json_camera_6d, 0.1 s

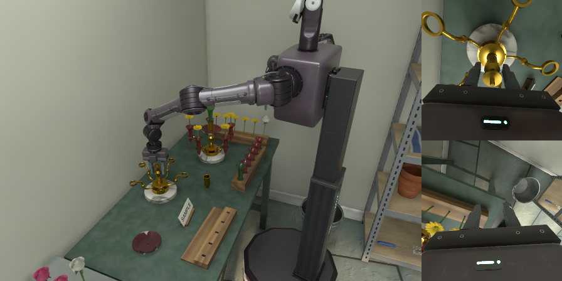R 369 -204 1890, 3 86 51, 100 -7 6, 44. L -251 145 1444, 3 86 51, 99 4 -13, 44. Base. Camera 984, -3 -86 -51
{"right": {"position": [0.369, -0.204, 1.890], "rotation": [-0.085, -0.502, 0.861, 0.996, -0.067, 0.059], "gripper": 0.044}, "left": {"position": [-0.251, 0.145, 1.444], "rotation": [0.132, -0.506, 0.852, 0.991, 0.042, -0.129], "gripper": 0.044}, "base": [0.000, 0.000, 0.000]}

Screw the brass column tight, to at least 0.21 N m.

{"right": {"position": [0.369, -0.204, 1.890], "rotation": [-0.085, -0.502, 0.861, 0.996, -0.067, 0.059], "gripper": 0.044}, "left": {"position": [-0.251, 0.146, 1.444], "rotation": [-0.331, -0.471, 0.818, 0.943, -0.189, 0.273], "gripper": 0.044}, "base": [0.000, 0.000, 0.000]}
